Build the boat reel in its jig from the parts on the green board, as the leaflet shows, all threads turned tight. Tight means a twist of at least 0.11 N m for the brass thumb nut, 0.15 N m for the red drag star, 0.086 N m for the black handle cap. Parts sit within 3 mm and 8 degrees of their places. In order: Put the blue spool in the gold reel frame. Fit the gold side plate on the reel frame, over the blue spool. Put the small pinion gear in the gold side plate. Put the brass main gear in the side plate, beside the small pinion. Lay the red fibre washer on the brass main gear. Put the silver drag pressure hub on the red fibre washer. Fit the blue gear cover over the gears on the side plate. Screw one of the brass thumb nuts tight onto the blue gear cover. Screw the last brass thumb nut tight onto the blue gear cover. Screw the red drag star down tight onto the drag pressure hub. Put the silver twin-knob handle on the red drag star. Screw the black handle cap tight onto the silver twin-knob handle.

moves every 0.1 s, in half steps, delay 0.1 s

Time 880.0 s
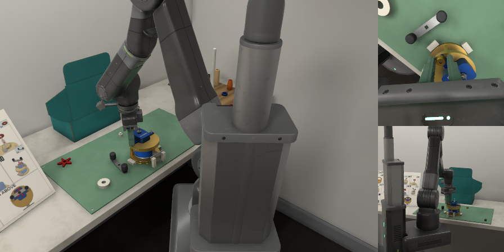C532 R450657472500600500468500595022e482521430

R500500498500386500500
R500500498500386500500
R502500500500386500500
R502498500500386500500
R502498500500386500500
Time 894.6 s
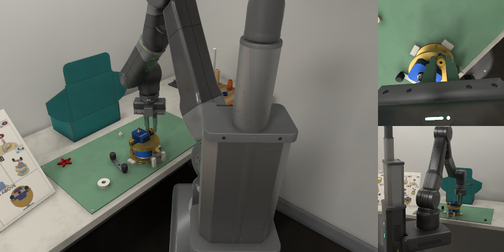C532 R466656490500600500600500499016e488522440

hold
hold
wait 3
R502498498500508500500
R502498498500548500500
R502498498498592500500
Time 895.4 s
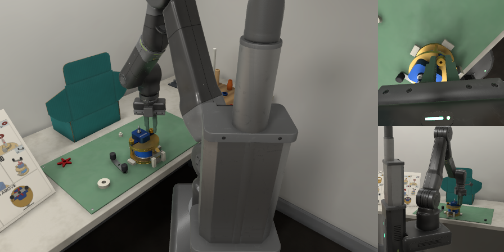C532 R466656490500600500600500497016e488522440

R502498498498614500500
R502498498500620500500
R502498498500620500500
R502498498500620500500
R502498498500620500500
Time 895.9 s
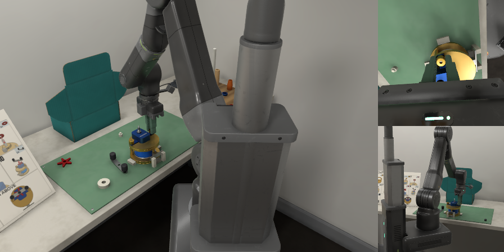C532 R466656490500600500562500421016e488522440

R502498498500620500500
R502498498500620500500
R502498498500620500500
R502498498500620500500
R502498498500618500500
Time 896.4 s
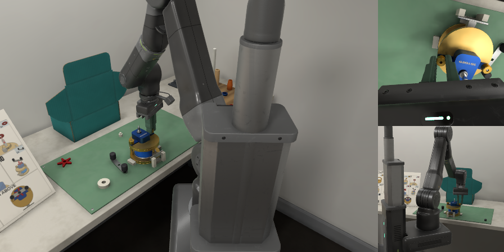C532 R466656489500600500448500414016e488522440

R502498498500618500500
R502498498500620500500
R502498498500620500500
R502498498500620500500
R502498498500620500500
